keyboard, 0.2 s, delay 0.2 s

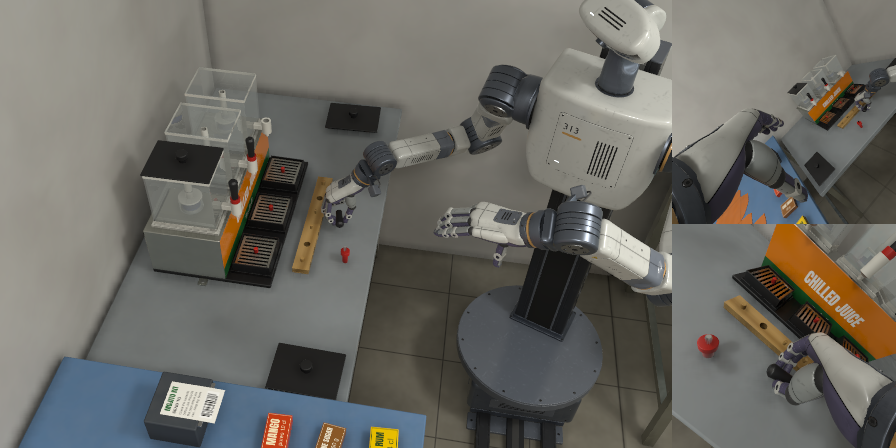R 19 1483 1413, 1 100 -8, -100 0 -2, 16, tips 15 32 124, 24 63 125, 7 63 125, -10 41 57, -21 40 52. L 252 1002 898, -31 93 19, 80 36 -48, 96, tips 15 12 123, 21 -106 124, 4 -106 125, -13 -107 122, -28 -104 102. Base. Camera 1527, 0 73 68, 100 -1 0

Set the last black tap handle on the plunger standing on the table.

R> a2 r6 s10 k7 q1 l1 x15
